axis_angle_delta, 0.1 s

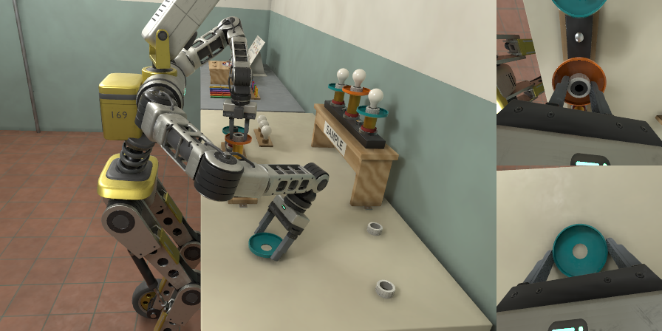R 336 -371 16, -50 -13 -85, -26 97 0, 97. L 297 84 136, 0 0 -100, 97 -23 0, 38. Base. Camera 153 -1155 618, 13 89 -43, 99 -12 7

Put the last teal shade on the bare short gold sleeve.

right position: 0.0 0.0 0.0; gripper: 7.8
left position: 0.0 0.0 0.0; rotation: 0.00 0.00 -1.00 19.1; gripper: 2.5
base: 0.0 0.0 0.0
